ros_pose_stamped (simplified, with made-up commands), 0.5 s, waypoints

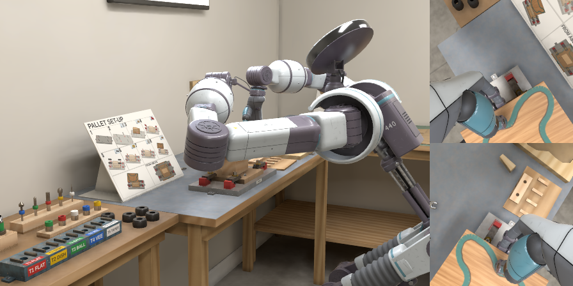R 566 -118 163, 0 77 -64, 1 -64 -77, 1, tips 22 49 152, 33 71 154, 8 69 154. L 547 111 165, 1 -78 -62, -1 -62 78, 0, tips 21 -52 152, 33 -73 154, 8 -71 154. Base. Camera -335 1990 555, 43 -88 -18, -90 -44 -1
right_pose: {position: {x: 0.5658, y: -0.1179, z: 0.1631}, orientation: {x: -0.904, y: -0.002, z: -0.002, w: 0.427}}
right_gripper: {position: 0.0005}
right_thumb: {thumb_x: 0.0215, thumb_y: 0.0491, thumb_z: 0.1516}
right_index: {index_x: 0.0330, index_y: 0.0706, index_z: 0.1543}
right_middle: {middle_x: 0.0085, middle_y: 0.0695, middle_z: 0.1540}
left_pose: {position: {x: 0.5471, y: 0.1109, z: 0.1651}, orientation: {x: 0.901, y: -0.001, z: 0.008, w: 0.434}}
left_gripper: {position: 0.0001}
left_thumb: {thumb_x: 0.0207, thumb_y: -0.0517, thumb_z: 0.1518}
left_index: {index_x: 0.0334, index_y: -0.0730, index_z: 0.1543}
left_middle: {middle_x: 0.0076, middle_y: -0.0714, middle_z: 0.1545}
base: {forward: 0.0000, left: 0.0000, turn_left: 0.000}

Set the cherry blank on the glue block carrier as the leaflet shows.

right_pose: {position: {x: 0.5655, y: -0.1182, z: 0.1678}, orientation: {x: -0.908, y: -0.002, z: -0.002, w: 0.419}}
right_gripper: {position: 0.0000}
right_thumb: {thumb_x: 0.0235, thumb_y: 0.0700, thumb_z: 0.1426}
right_index: {index_x: 0.0314, index_y: 0.0580, index_z: 0.1499}
right_middle: {middle_x: 0.0074, middle_y: 0.0544, middle_z: 0.1450}
left_pose: {position: {x: 0.5464, y: 0.1118, z: 0.1699}, orientation: {x: 0.903, y: -0.001, z: 0.008, w: 0.429}}
left_gripper: {position: 0.0000}
left_thumb: {thumb_x: 0.0233, thumb_y: -0.0744, thumb_z: 0.1417}
left_index: {index_x: 0.0323, index_y: -0.0617, index_z: 0.1503}
left_middle: {middle_x: 0.0073, middle_y: -0.0561, middle_z: 0.1464}
base: {forward: 0.0000, left: -0.0002, turn_left: 0.000}
